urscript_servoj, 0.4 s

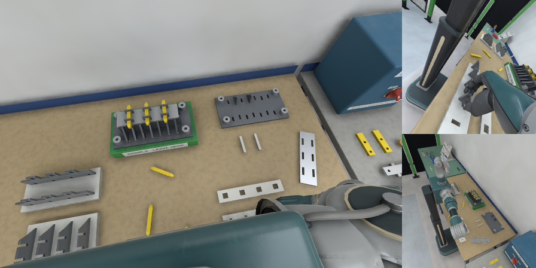R joints 47 102 -123 128 130 -20 -128, 86 -259 37, 1 7 -100, 0 100 7, 16, tips 15 31 125, 24 62 126, 6 63 125, -10 40 66, -22 39 59. Torso joints 826. Base. Head -10 64. Camera 111 -16 676, 43 -7 -90, -17 -98 0
servoj([0.8233, 1.7861, -2.1518, 2.2291, 2.2713, -0.3446, -2.2321])
rq_move(211)
set_thumb([0.015, 0.031, 0.125])
set_index([0.024, 0.062, 0.126])
set_middle([0.006, 0.063, 0.125])
set_ring([-0.010, 0.040, 0.066])
set_little([-0.022, 0.039, 0.059])
set_torso([0.826])
set_base([0.000, 0.000, 0.0000])
set_head([-0.1744, 1.1162])

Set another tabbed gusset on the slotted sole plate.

servoj([0.8228, 1.7872, -2.1511, 2.2296, 2.2710, -0.3453, -2.2320])
rq_move(247)
set_thumb([0.015, 0.038, 0.125])
set_index([0.024, 0.054, 0.126])
set_middle([0.006, 0.055, 0.126])
set_little([-0.021, 0.039, 0.059])
set_head([-0.1741, 1.1136])
